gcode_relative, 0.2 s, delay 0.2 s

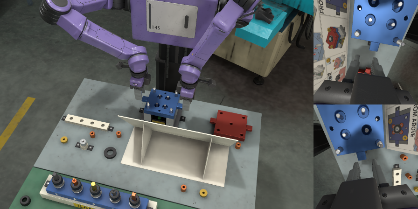R 292 -90 946, 0 2 -100, 100 -2 0, 32. L 305 117 951, 0 1 -100, -100 2 0, 32. Base. Camera 1172 202 1975, -62 -15 -77, -24 97 0

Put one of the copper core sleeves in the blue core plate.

T1 G91 G1 X3.0 Y-4.0 Z1.5
